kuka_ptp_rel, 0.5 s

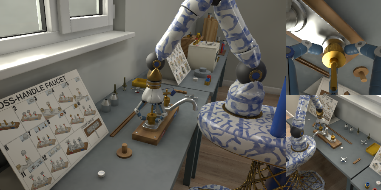R joints -20 27 4 123 -4 30 -74, 410 149 71, 1 0 -100, -18 98 0, 45, tips 0 -31 132, 27 16 133, -26 15 132. Torso joints 477. Base. Camera 127 1008 556, 33 -86 -38, -93 -37 5

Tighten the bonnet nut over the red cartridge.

PTP_REL {A1 -0.07, A2 0.00, A3 -0.04, A4 0.00, A5 0.02, A6 0.00, A7 0.01}
GRIP(34.9)
SET_thumb({thumb_x 0.0, thumb_y 4.0, thumb_z -0.2})
SET_index({index_x -1.3, index_y -2.2, index_z 0.0})
SET_middle({middle_x 7.4, middle_y -3.8, middle_z 0.1})
